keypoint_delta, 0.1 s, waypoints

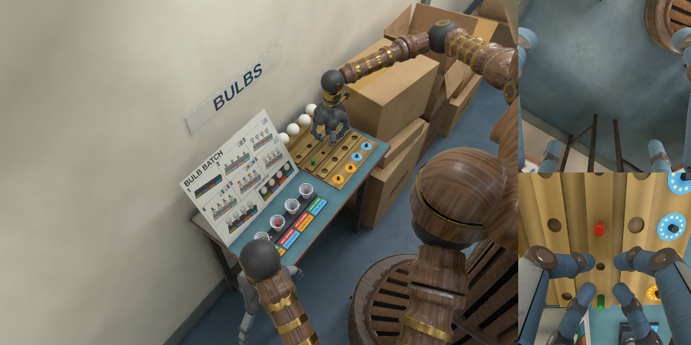R 161 1127 1049, 0 100 0, 8 0 -100, 39, tips 0 -30 179, 29 0 179, 0 29 179, -29 0 179. L -75 957 315, 0 100 0, 67 0 75, 195, tips 0 110 179, 110 0 179, 0 -110 179, -110 0 179. Base. Camera 1219, -9 78 62, 99 11 0

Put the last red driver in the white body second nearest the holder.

R516507528503499501503499501t500500500i500500500m500500500r500500500 L500500500500500500500500500 B500500500
